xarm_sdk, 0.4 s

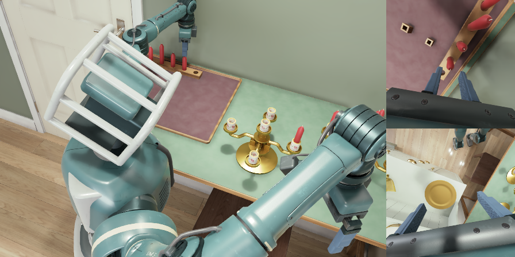R 372 -305 473, 0 0 -100, 0 100 0, 110. L 341 737 121, 0 0 -100, 27 96 0, 36. Base. Camera 58 -603 1040, 17 68 -71, 98 -20 4
right.set_servo_cartesian([371.6, -304.7, 472.7, 180.0, 0.0, 180.0])
right.set_gripper_position(850)
left.set_servo_cartesian([340.9, 737.1, 121.5, 179.8, -0.1, 164.1])
left.set_gripper_position(278)
base.move(0.0, 0.0, 0.0)

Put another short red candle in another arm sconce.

left.set_servo_cartesian([341.5, 736.5, 102.6, 179.8, -0.1, 164.1])
